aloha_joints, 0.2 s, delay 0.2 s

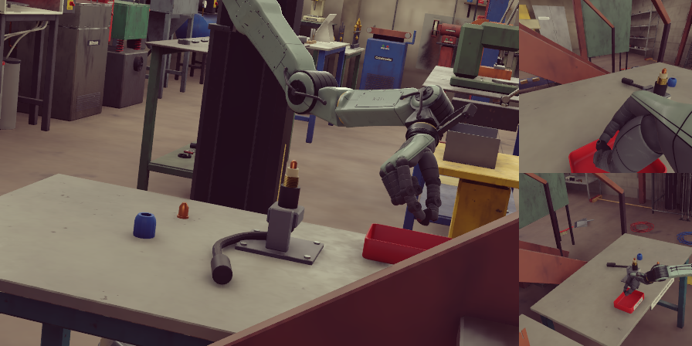R joints -64 48 54 -44 -76 112, 566 655 96, 35 49 -80, 81 -58 0, 4, tips 19 39 148, 21 71 150, 8 53 76, -14 52 67. Torso joints 559. Camera 2093 900 458, -91 -35 -21, -38 92 13
[-1.112, 0.842, 0.942, -0.763, -1.332, 1.963, 0.03, 0.019, 0.039, 0.148, 0.021, 0.071, 0.150, 0.008, 0.053, 0.076, -0.014, 0.052, 0.067, 0.559]

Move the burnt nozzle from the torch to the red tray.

[-1.110, 0.851, 0.916, -0.758, -1.323, 1.970, 0.00, 0.021, 0.053, 0.144, 0.023, 0.058, 0.146, 0.008, 0.053, 0.076, -0.014, 0.051, 0.067, 0.559]
